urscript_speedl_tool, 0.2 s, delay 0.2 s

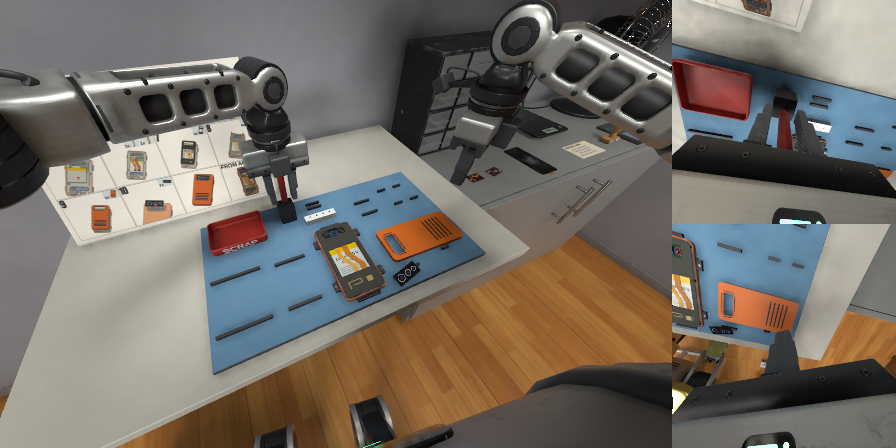R 223 266 360, 0 100 0, 64 0 77, 0. L -109 330 384, 0 100 0, 91 0 41, 32. Base. Head -15 47. Camera 405, 0 74 68, 100 0 0

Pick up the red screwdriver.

speedl(in_tool([0.000, 0.000, 0.000, 0.00, 0.00, 0.00]), a=5) # right
rq_move(255) # right
speedl(in_tool([0.000, -0.002, 0.004, 0.00, 0.00, 0.00]), a=5) # left
rq_move(181) # left
set_base([0.000, 0.000, 0.00])
set_head([0.00, 0.00])
